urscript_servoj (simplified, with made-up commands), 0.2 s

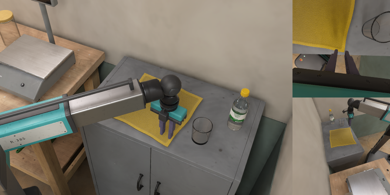R joints 92 96 213 0 -96 -41, 18 -728 91, 0 0 -100, -79 -62 0, 25. Torso joints 645. Camera -663 -414 1106, 64 -22 -73, -32 -95 0
servoj([1.6142, 1.6722, 0.213, -0.0020, -1.6747, -0.7091])
rq_move(205)
set_torso([0.645])

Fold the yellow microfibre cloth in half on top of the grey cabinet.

servoj([1.6165, 1.6294, 0.209, 0.0053, -1.6299, -0.6779])
